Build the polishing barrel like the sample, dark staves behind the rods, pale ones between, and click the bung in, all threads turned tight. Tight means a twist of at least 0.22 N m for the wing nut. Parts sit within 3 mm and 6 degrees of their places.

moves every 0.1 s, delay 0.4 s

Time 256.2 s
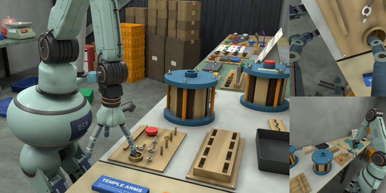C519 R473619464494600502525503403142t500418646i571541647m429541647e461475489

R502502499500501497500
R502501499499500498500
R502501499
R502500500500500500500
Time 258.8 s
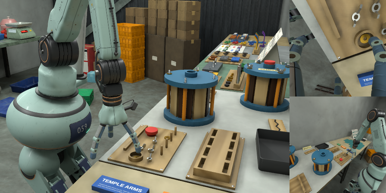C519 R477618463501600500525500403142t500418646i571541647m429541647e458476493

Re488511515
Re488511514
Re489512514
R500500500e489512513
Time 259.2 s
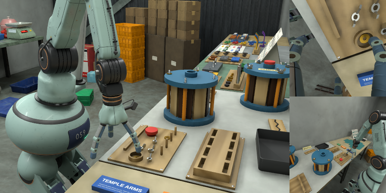C519 R477618463501600500525500403142t500418646i571541647m429541647e452481500

Re490513513
Re490513513
R500500499e491514513
Re491515513
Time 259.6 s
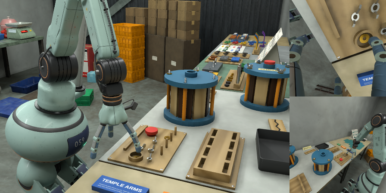C519 R477618463501600500525500403142t500418646i571541647m429541647e447486506

R500501500e492514512
R500501500e494512510
Re496510508
Re497508506
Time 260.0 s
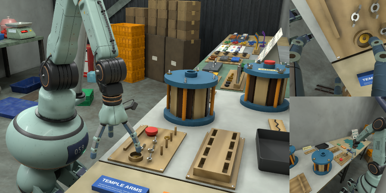C519 R477618463501600500525500403142t500418646i571541647m429541647e444490510

R500501500
Re499504502
hold
hold
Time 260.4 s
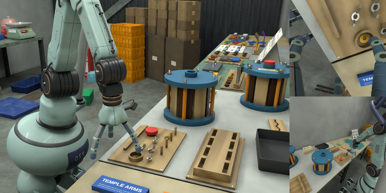C519 R477618463501600500525500403142t500418646i571541647m429541647e441495515

hold
hold
R499502502500502502500
R497502504501504503500
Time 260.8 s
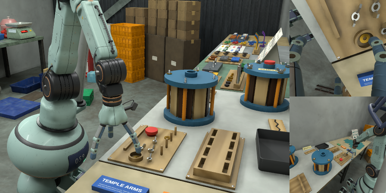C519 R477618463501600500525500403142t500418646i571541647m429541647e440497516

R496503505501505504500
R496504504501505505500
R498504504502505505500
R499504504502504504500
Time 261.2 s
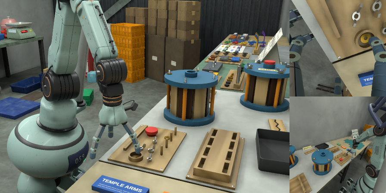C519 R477618464500600500523500403142t500418646i571541647m429541647e440497516

R499504503
R500504501500501501500
hold
R501502499
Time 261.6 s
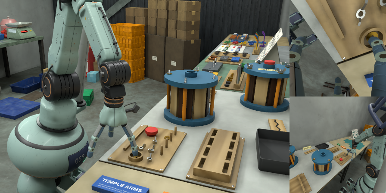C519 R475620466493600503516504401142t500418646i571541647m429541647e442498514

R502501499
R503501499
R503501499
R503501499
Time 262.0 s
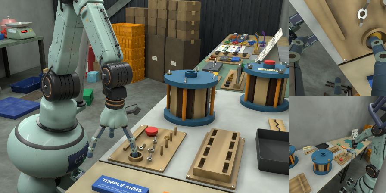C519 R475621466492600503515504401142t500418646i571541647m429541647e442498514

R502501499
hold
hold
R500500500i502501499
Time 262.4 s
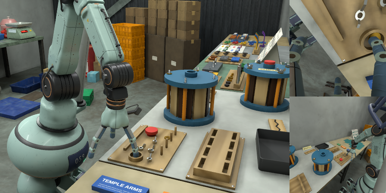C519 R476621466492600503515504401142t500418646i570540647m429541647e443498513

R499498500
R497497501i502501499
R494498502
R493499503
Ri499500500
hold
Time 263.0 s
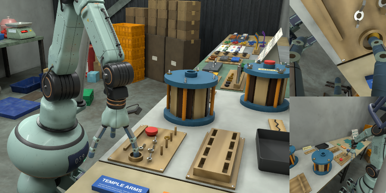C519 R476620466492600503515504401142t500418646i571541647m429541647e443498514

hold
R497500501
R495501502i501500500
R496502502
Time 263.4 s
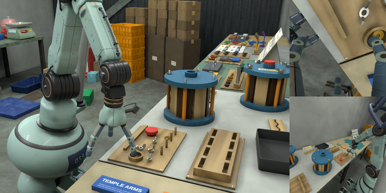C519 R474620467492600503515505401142t500418646i570541646m429541647e441498515

R499504501500500499500
R499505500499500498500
R499506500499500498500i498498501
R500504500499500498500
R501503500499500498500i497498502
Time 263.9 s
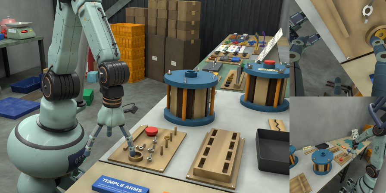C519 R473620467492600503515504401142t500418646i572542646m429541647e441498515

R501502500500500498500
R502502499500500498500i497499501
R503502499i497499501
R503501499499500499500
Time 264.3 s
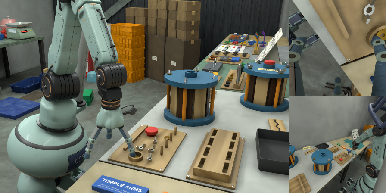C519 R473622467495600502515503401142t500418646i573542646m429541647e441498515

hold
Ri502501499
hold
Ri503502499
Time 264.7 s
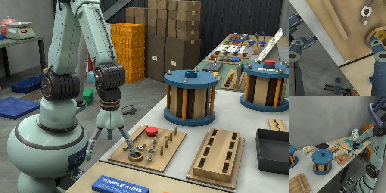C519 R474623467498600501515501401142t500418646i569540647m429541647e441498515

Ri504502499
R501498499501500501500
R501496499501500502500i505503498
R501496499501500503500
R501495499501500503500i506504497
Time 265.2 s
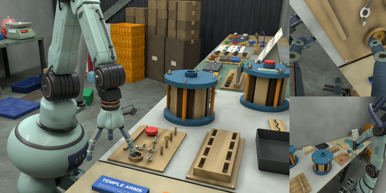C519 R474623467499600501515501401142t500418646i568539648m429541647e441498515

R502495500501500502500
R502495500500500502500i506505496
R501498500500500500500i507505496
R500501500499500497500
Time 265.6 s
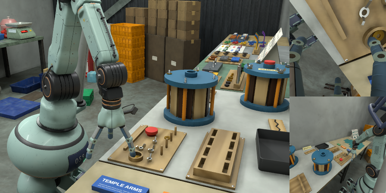C519 R474621466495600502515503401142t500418646i568539648m429541647e441498515

R499503500498500496500i508504496
R499503500498500496500
R499503500498500496500
R500502500498500495500i507504496
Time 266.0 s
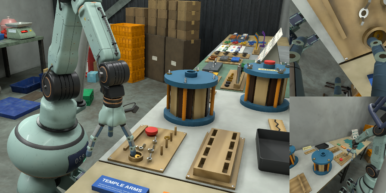C519 R474620467495600502515503401142t500418646i569540647m429541647e440497516

R500502500499500495500
R500503500499500496500i507504497
R500504500498500496500
R501503500498500495500
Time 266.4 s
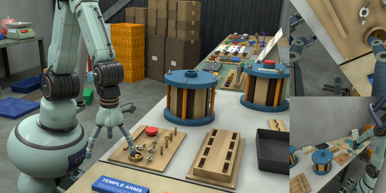C519 R474621467501600499515499401142t500418646i571541646m429541647e439497518

R501503500498500495500
R501504500499500496500i505503498
hold
hold
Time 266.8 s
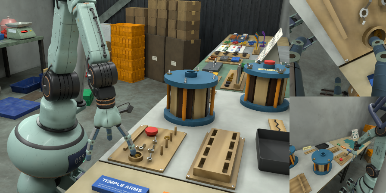C519 R474622467508600497515496401142t500418646i572542646m429541647e438496519

R501502499500500501500i501501499
Ri498499500
Ri497499501
R500502500500501500500i496499502
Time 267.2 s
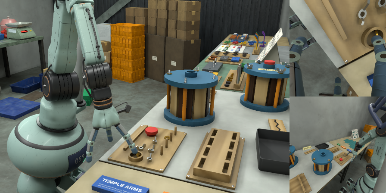C519 R474623467513599495515494401142t500418646i576544645m429541647e437496520

R501502499i496499502
R502502499500500499500i496498502
R503502499i497499501
R503502499500500499500i498500501
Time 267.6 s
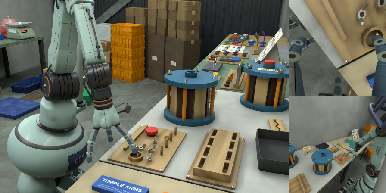C519 R474623467514599495515493401142t500418646i575543645m429541647e437496520

hold
R502501499
R503501498500500501500
R503501498i503502498
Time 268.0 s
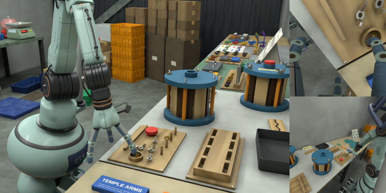C519 R475623466516599494514492401142t500418646i569540647m429541647e437496520

R503500498i505503497
R504500499i506504497
R504500499i506505497
R502501499501500502500
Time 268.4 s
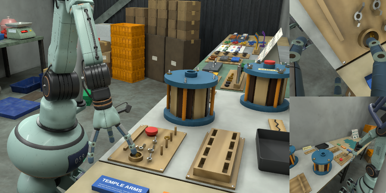C519 R475623466517598494514491401142t500418646i567539649m429541647e437496520

R501501499
Ri500500501
Ri499499501
Ri498499501
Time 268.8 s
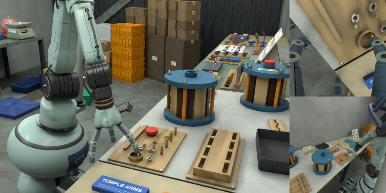C519 R477622466517598494514491401142t500418646i572542646m429541647e437496520

Ri498498501
R501500500i497498501
R501498499i497498502
R502497499500500501500i497498502
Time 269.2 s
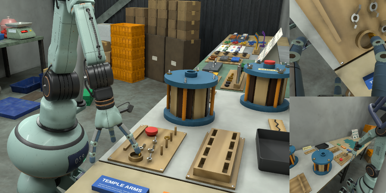C519 R477622466516599494515492401142t500418646i573543645m429541647e437496519

R502495499500500502500
R502493499501500503500i500499500
R502490499502500504500i500500499
R503486499503500506500i501500499
R503483499503500508500
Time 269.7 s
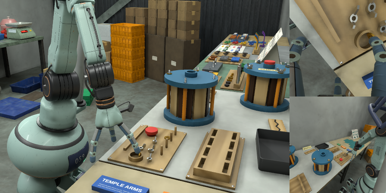C519 R477621465515599494514492401142t500418646i571541647m429541647e437496520

R503484499503500508500
R502488499503500507500
R501493499
hold
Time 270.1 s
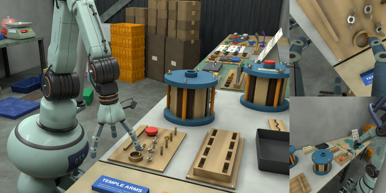C519 R478616465508600497515496401142t500418646i571541647m429541647e437496520

hold
hold
hold
hold
